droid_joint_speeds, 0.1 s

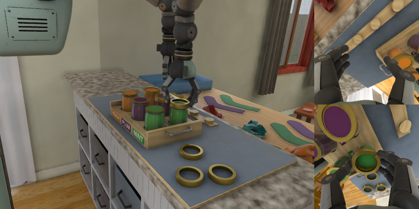R joints 109 23 -125 108 -59 8 -159, 490 -117 133, 0 0 -100, 88 -48 0, 66, tips 0 -43 145, 23 34 146, 0 40 147, -23 34 146. L joints 113 14 -136 80 -53 28 -159, 620 149 164, 0 0 -100, -72 -70 0, 86, tips 0 53 145, 23 -51 146, 0 -51 147, -23 -51 146. Torso joints 840. Camera -21 -736 399, 52 78 -34, 84 -54 4

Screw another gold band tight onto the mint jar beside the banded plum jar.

[-0.05, -0.01, -0.02, -0.02, 0.03, -0.05, -0.01, 0.60, 0.000, 0.000, 0.000, 0.000, 0.000, 0.000, 0.000, 0.000, 0.000, 0.000, 0.000, 0.000, 0.00, 0.00, 0.00, 0.00, 0.00, 0.00, 0.00, 0.31, 0.000, 0.000, 0.000, 0.000, 0.000, 0.000, 0.000, 0.000, 0.000, 0.000, 0.000, 0.000, 0.000]
